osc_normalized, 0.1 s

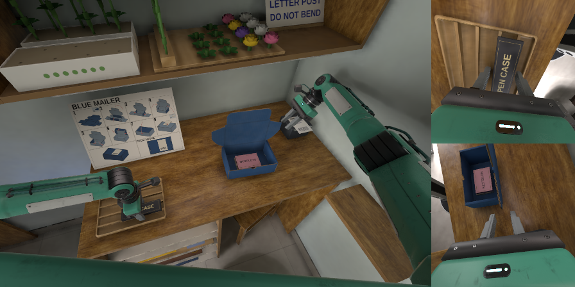R 770 -267 161, -14 53 -84, 97 25 0, 33. L 395 307 29, 0 0 -100, -94 -35 0, 58. Base. Camera 134 6 743, 65 4 -76, 7 -100 0

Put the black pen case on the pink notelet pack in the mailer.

[0.000, 0.000, 0.000, 0.000, 0.000, 0.000, 0.39, 0.002, 0.002, 0.000, -0.002, 0.003, 0.000, 0.01, 0.000, 0.000, 0.000]
